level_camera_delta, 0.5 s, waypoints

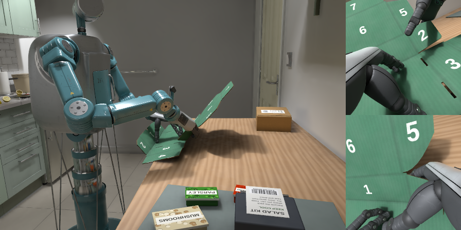R 39 295 1085, -7 52 85, 85 47 -22, 84, tips 15 -3 124, 21 97 125, 4 96 125. L -32 356 1156, 22 88 -42, -94 31 16, 96, tips 16 10 124, 21 -102 125, 6 -101 125. Base. Camera 1230, -1 21 98, 100 4 0

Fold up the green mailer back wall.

R492514503491499484497t500499500i501495501m500500500 L503510501503500514499t500498501i500501500m499499501 B500500500
